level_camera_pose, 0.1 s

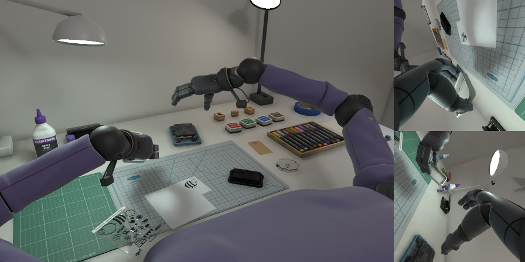R -11 345 855, -40 78 48, -92 -33 -24, 83, tips 17 -12 104, 26 92 107, 7 92 107. L -158 426 702, -42 49 76, -90 -19 -38, 58, tips 16 -5 106, 26 -79 107, 7 -78 107. Camera 535, 1 45 89, 100 -2 0
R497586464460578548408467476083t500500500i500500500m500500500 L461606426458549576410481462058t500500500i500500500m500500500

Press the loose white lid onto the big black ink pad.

R497584459455577546411462475083 L465603426458538582410473466043t504468495i500525496m500513499
